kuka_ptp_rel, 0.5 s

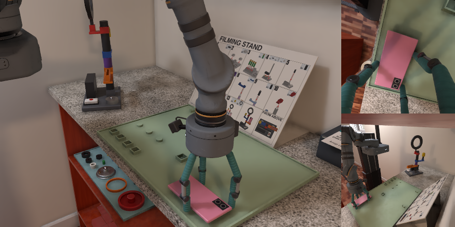R joints 90 -55 73 86 -6 24 -12, 389 -392 904, 0 0 -100, 50 87 0, 100. Torso joints 975. Camera -2 -810 1386, 52 74 -43, 82 -57 -1

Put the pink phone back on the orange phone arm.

PTP_REL {A1 0.37, A2 -0.44, A3 -5.47, A4 3.27, A5 -0.66, A6 2.57, A7 -0.61}
GRIP(92.3)
